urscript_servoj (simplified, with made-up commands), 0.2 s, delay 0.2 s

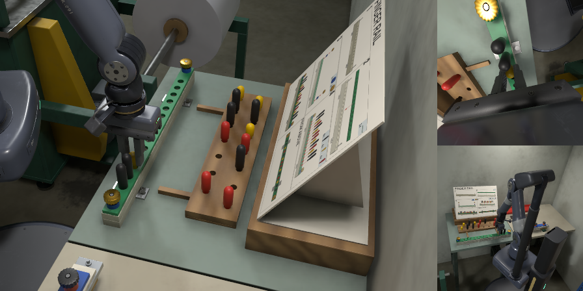R joints 16 36 117 -1 27 98, 366 -88 68, 0 -1 -100, -92 40 -1, 17. Torso joints 514. Base. Camera 389 -804 745, 15 72 -67, 99 -16 4
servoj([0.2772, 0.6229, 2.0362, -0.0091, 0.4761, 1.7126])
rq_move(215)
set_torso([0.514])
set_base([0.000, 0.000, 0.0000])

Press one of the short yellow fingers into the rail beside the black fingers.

servoj([0.2783, 0.6839, 2.0329, -0.0051, 0.4178, 1.7080])
rq_move(236)
set_torso([0.513])
